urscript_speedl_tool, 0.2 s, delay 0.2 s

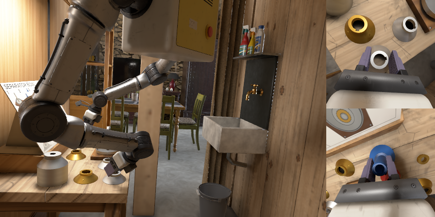R -389 306 1204, -39 92 3, 8 0 100, 30. L -161 361 831, -60 70 39, 55 0 84, 45. Base. Camera 404, 1 14 99, 100 -7 0

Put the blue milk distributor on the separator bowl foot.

speedl(in_tool([-0.055, -0.086, -0.207, -0.16, 0.00, 0.38]), a=5) # right
rq_move(255) # right
speedl(in_tool([0.000, 0.000, 0.000, 0.00, 0.00, 0.00]), a=5) # left
rq_move(159) # left
set_base([0.000, 0.000, 0.00])
